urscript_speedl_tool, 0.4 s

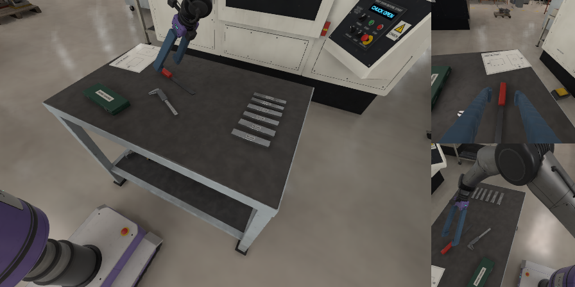R -233 470 875, -44 76 48, 73 -1 68, 80. Camera 557, 0 79 62, 100 0 0

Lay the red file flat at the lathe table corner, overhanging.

speedl(in_tool([-0.034, 0.001, 0.116, 0.00, 0.00, 0.00]), a=5)
rq_move(173)
